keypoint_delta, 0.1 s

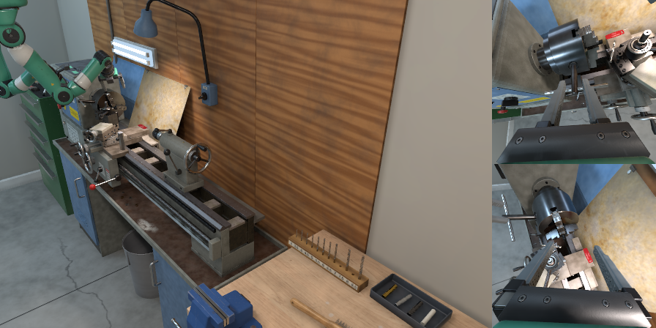R -674 563 1985, -9 73 67, 96 -11 24, 80. L -881 614 2028, 44 73 53, 57 23 -79, 33. Base. Camera 919, 0 45 89, 100 0 0

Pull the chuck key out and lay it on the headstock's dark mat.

R500500500500500500500500500 L516503526484516480485528472 B500500500
